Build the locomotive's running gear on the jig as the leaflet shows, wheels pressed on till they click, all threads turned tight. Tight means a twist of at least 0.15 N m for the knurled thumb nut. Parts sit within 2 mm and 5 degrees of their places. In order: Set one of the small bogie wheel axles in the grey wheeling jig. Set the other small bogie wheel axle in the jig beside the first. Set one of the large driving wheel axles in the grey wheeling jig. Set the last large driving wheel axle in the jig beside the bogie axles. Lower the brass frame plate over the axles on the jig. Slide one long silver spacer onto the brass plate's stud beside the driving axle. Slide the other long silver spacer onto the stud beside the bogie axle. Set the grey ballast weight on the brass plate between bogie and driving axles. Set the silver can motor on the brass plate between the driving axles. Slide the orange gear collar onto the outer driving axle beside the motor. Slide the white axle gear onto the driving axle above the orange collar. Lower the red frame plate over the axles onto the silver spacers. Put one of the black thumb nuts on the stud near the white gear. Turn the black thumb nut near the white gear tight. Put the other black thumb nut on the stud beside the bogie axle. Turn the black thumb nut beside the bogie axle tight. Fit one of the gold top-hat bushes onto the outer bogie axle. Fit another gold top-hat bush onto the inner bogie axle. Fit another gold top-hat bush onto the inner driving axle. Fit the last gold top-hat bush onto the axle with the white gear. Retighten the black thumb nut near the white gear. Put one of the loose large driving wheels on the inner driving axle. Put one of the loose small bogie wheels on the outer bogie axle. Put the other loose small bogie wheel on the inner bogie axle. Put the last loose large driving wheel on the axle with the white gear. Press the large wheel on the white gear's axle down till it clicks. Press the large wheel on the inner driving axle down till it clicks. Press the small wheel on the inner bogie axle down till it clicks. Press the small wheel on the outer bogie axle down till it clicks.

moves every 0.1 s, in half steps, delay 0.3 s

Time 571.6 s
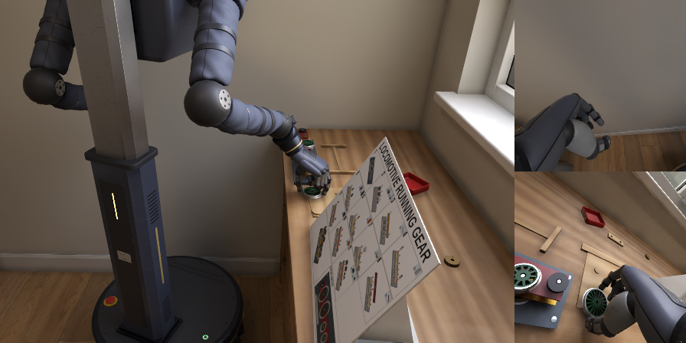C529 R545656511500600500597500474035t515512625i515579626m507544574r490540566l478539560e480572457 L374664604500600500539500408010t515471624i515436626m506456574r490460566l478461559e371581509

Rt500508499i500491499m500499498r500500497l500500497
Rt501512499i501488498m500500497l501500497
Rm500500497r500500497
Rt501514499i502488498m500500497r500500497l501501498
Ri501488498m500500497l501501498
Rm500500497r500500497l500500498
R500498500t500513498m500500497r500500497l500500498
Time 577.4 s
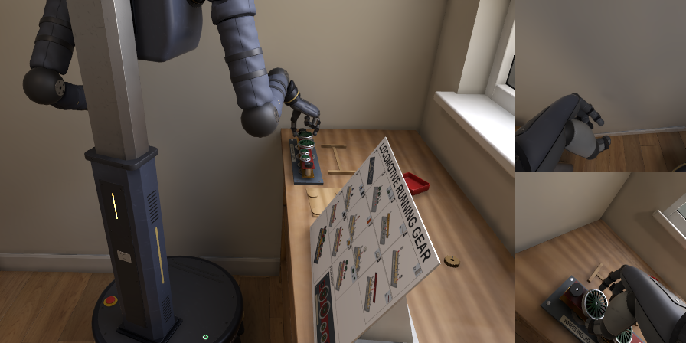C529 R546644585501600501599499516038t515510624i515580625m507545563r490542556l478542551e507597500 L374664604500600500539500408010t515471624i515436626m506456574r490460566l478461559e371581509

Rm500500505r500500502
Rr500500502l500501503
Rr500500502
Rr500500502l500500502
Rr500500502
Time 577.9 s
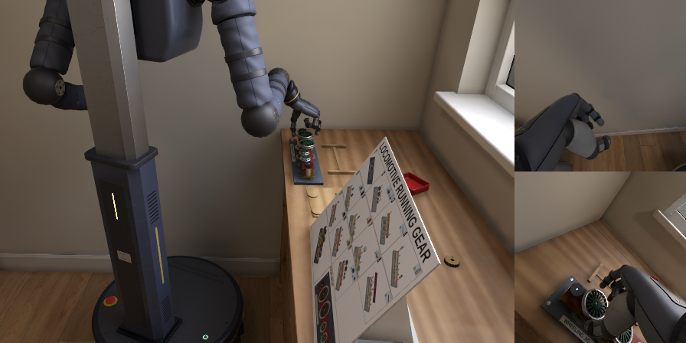C529 R546644585501600501599499516042t515507624i515586625m507543573r490541562l478539556e507597500 L374664604500600500539500408010t515471624i515436626m506456574r490460566l478461559e371581509

Rr500500502l501500501
R500498500l501500501
R500492500
R500482500
R500474500
R500472500
R500476500e512496502
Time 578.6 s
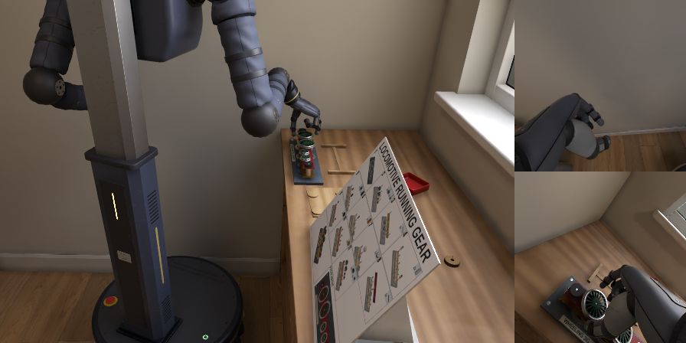C529 R546643584501600501599499516042t515507624i515586625m507543574r490541566l479540559e507597500 L374664604500600500539500408010t515471624i515436626m506456574r490460566l478461559e371581509

R500482500
hold
hold
hold
Rt505503501i500504500m499500501
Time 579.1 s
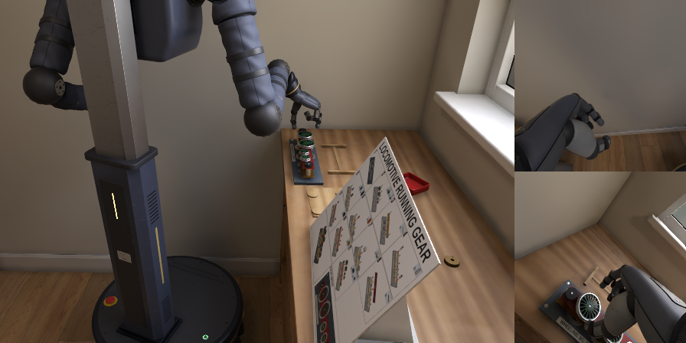C529 R546637584501600501599499516042t515507624i515586625m507543574r490541566l479540559e509597500 L374664604500600500539500408010t515471624i515436626m506456574r490460566l478461559e371581509

Rt527517500i502519497m499499515r500499507l500500501
Rt550540489i506534490m497528545r499507532l499500516
Rt549561470i509543479m498581544r495547553l493521540
Rt521570456i509535477m499600512r493592531l482564536
Rt492557461i506520484m501573484r494589499l481578508
Rt484533477i503509491r498550481l487554487
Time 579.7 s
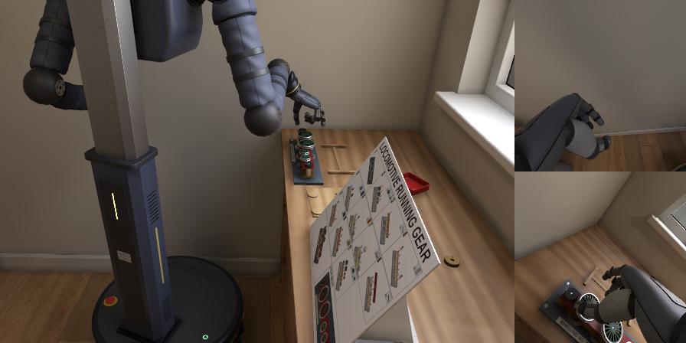C529 R546637584501600501599499516036t557534620i519614619m504556611r489542590l478538571e509597500 L374664604500600500539500408010t515471624i515436626m506456574r490460566l478461559e371581509

Rt494510491i500500501m500506495l498515491
Rt496494506i494478519m499479513r500495504l499502498
Rt492478514i491445530m499431515r502457517l502480511
Rt480466513i492420521m501405481r505414498l510445508
Rt470458501i497437507m503428453r506417460l518428478
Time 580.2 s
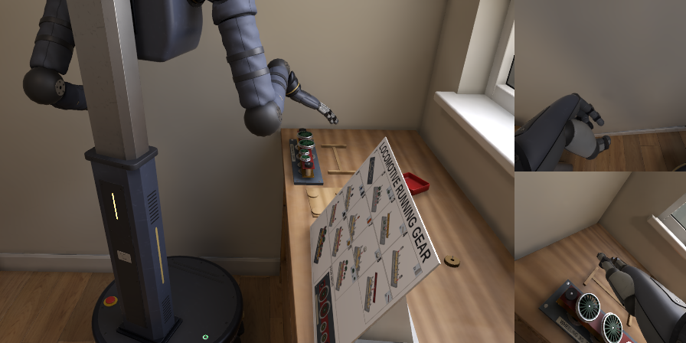C529 R546637584501600501599499516027t562601574i526640601m504646609r483639604l459616592e509597500 L374664604500600500539500408010t515471624i515436626m506456574r490460566l478461559e371581509

Rt473465493m502470456r505453451l514449460
Rt483479494i501489498l510482467
Ri500498499m500499494l503498487
Rt498497499i500498499r500500494l501499494
R500500500500498498500t498498499i500496499m500500499l500500496
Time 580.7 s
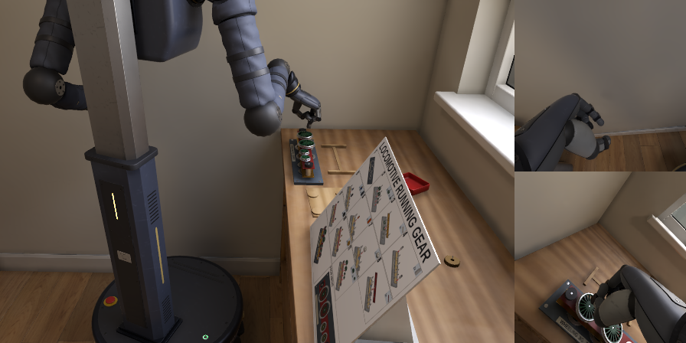C529 R546637584501600501599499516000t528550584i517555627m506544578r490541575l477539570e509597500 L374664604500600500539500408010t515471624i515436626m506456574r490460566l478461559e371581509

R498500498502498494500t498498499l500501497
R496500494506496486500i500498499
R492502490512492478500t498500499
R492506490514490472500
R492510492514490472500
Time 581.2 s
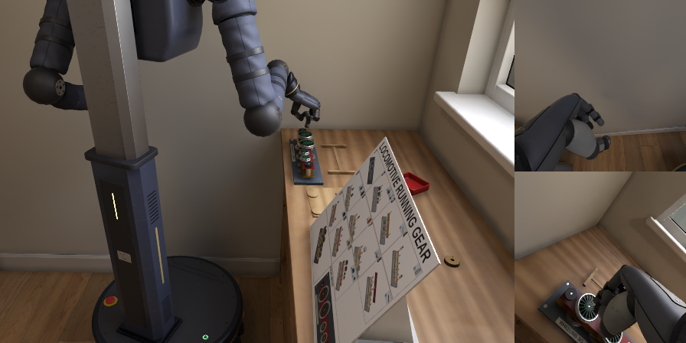C529 R546637584504600502598495517000t522544581i517549625m506544575r490540567l478539560e509597499 L374664604500600500539500408010t515471624i515436626m506456574r490460566l478461559e371581509

R496510496512492476500
R498506498510494482500
R498504500506496490500
hold
hold
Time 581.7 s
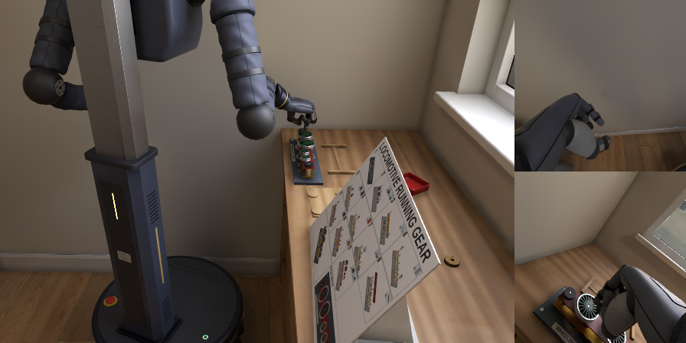C529 R545638583527595515593470523000t521545580i517548624m506544575r490540566l478539560e505594489 L374664604500600500539500408010t515471624i515436626m506456574r490460566l478461559e371581509

hold
R500504500
R500510500
R498512500
R498512500
hold
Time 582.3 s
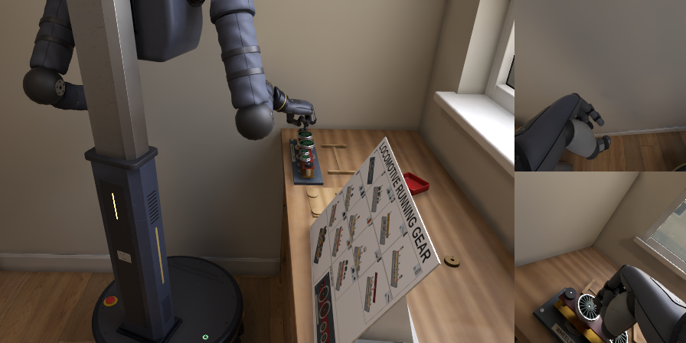C529 R545639583529594517592467524000t521545580i517548624m506544575r490540566l478539560e504594488 L374664604500600500539500408010t515471624i515436626m506456574r490460566l478461559e371581509

hold
hold
R500504500502502498500
R500512500
R500516500500500500500
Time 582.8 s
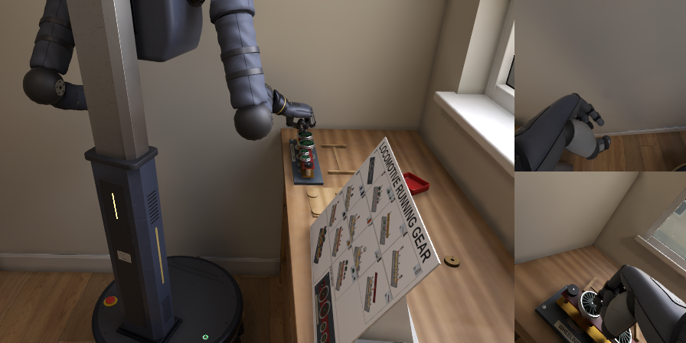C529 R545641583529594517592467524000t521545580i517548624m506544575r490540566l478539560e503594488 L374664604500600500539500408010t515471624i515436626m506456574r490460566l478461559e371581509

R500518500i499503501
R500524500
R500530500
R502532500
R502534500
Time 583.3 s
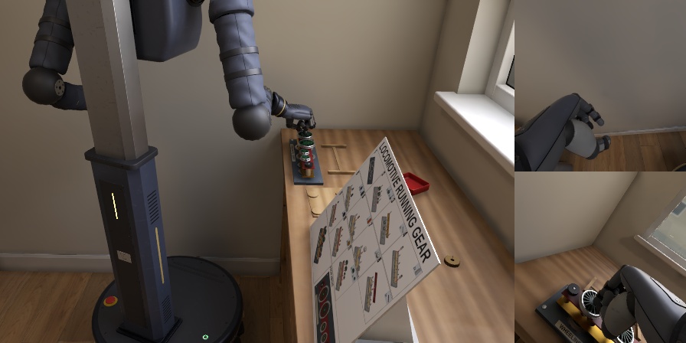C529 R545643583531594518591466523000t521545580i517548624m506544575r490540566l478539560e502594488 L374664604500600500539500408010t515471624i515436626m506456574r490460566l478461559e371581509

R502536500
Ri500502501
hold
R504538500i500501500
Ri500499499
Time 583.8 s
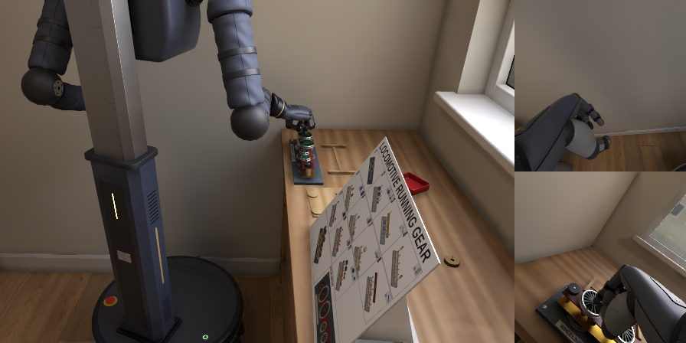C529 R545643583532593519591464522000t521545580i517548624m506544575r490540566l478539560e502595488 L373664603501600500539500408010t515471624i515436626m506456574r490460566l478461559e371581509

hold
Ri500498500
R500538500i500500501
Ri500499500
Ri500500499
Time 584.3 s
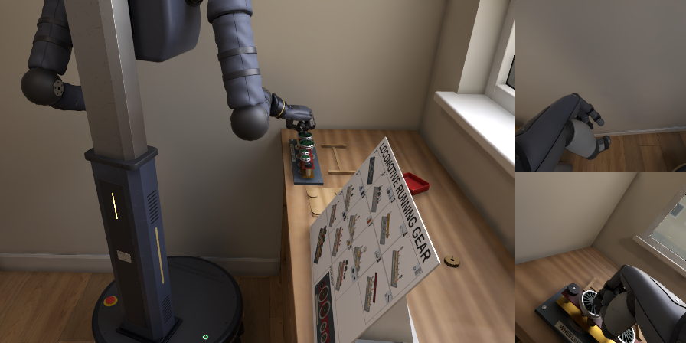C529 R545643583532593519591464522000t521545580i517547624m506544575r490540566l478539560e502595488 L373664603501600500539500408010t515471624i515436626m506456574r490460566l478461559e371581509

Ri500501500
R504508502498500502500i500501500
R502514502498500504500i500501500
R504504502498500504500i500501500
R498480500i499505501
